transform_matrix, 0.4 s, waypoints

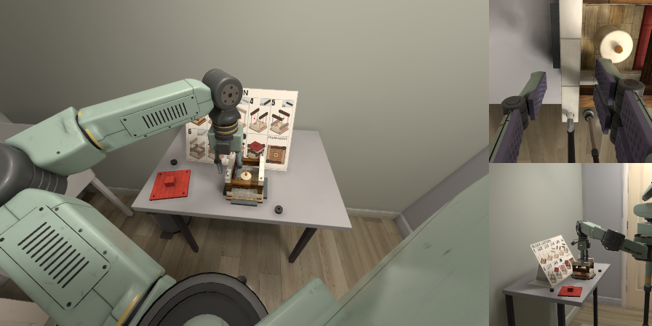R 567 -182 939, 0 0 -100, -59 -81 0, 45. Base. Head -30 45. Camera 226 -41 1330, 61 -35 -71, -50 -87 0
matrix: 0.810 -0.586 -0.004 0.567 -0.586 -0.810 0.002 -0.182 -0.005 0.001 -1.000 0.939; gripper: 0.045
base: 0.000 0.000 0.000
head: -0.522 0.787

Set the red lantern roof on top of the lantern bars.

matrix: 0.810 -0.586 -0.004 0.571 -0.586 -0.810 0.002 -0.177 -0.004 0.001 -1.000 0.970
head: -0.520 0.786
